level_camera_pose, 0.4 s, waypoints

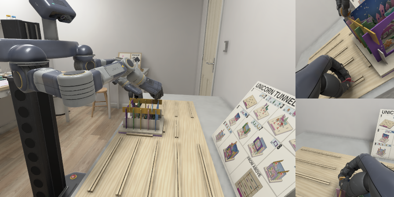R 43 253 870, 14 82 55, 98 -3 -19, 0, tips 15 40 124, 24 52 125, 6 52 124, -10 43 56, -22 42 51. L -65 355 999, 6 100 -1, -99 6 14, 0, tips 15 -41 124, 24 -53 125, 6 -53 125, -9 -41 58, -21 -40 52. Base. Camera 1197, 0 29 96, 100 -1 0
R511563468514582555598497481000t500500500i500500500m500500500r500500500l500500500 L484589500506600499401506514000t500500500i500500500m500500500r500500500l500500500 B500500500

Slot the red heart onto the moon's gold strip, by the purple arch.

R511563468514582555598497481001t500498500i500503500m500503500r500499501 L484585500506600499401506515000t501489496i499505498m499506498r499499499l500499499
